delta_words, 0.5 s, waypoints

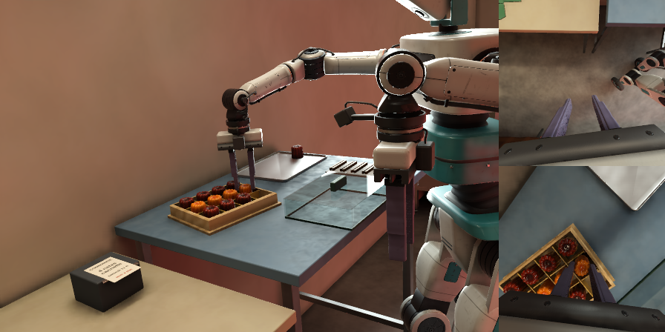R -59 452 1362, 0 100 0, 100 0 -7, 36. L 199 339 669, 0 100 0, 47 0 88, 50. Base. Camera 508, -3 28 96, 99 10 0

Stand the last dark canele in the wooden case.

R right 1 up 6 open 13 L right 0 B500500500
